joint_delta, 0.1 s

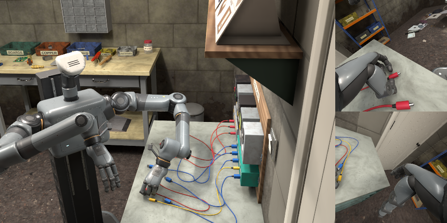R joints 79 58 -48 113 -113 95 -114, 503 -49 200, 0 0 -100, 100 0 0, 96, tips 17 -13 122, 29 106 123, 6 107 125, -18 107 121. L joints 39 79 -52 108 -70 52 148, 452 149 3, -20 -8 -98, -50 87 3, 9, tips 17 -28 108, 26 -64 109, 6 -44 75, -13 -40 66. Torso joints 567. Base. Camera 1516 -447 1002, -74 50 -45, 57 82 -3

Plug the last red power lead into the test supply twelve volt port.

L496508501507498491511501t500500500i500500500m500500500r500500499 B500500500
